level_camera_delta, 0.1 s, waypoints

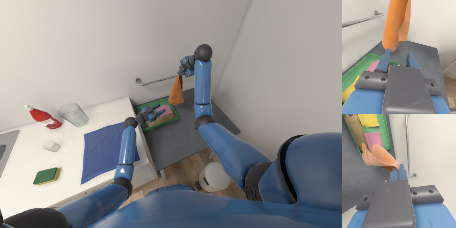R 59 400 626, -36 76 54, -36 -64 68, 5. L -67 586 507, 73 17 67, 66 10 -74, 46. Base. Head -10 52. Camera 1631, 0 79 61, 100 0 0

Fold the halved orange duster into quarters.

R500497501501500498499 L502506499498500494500
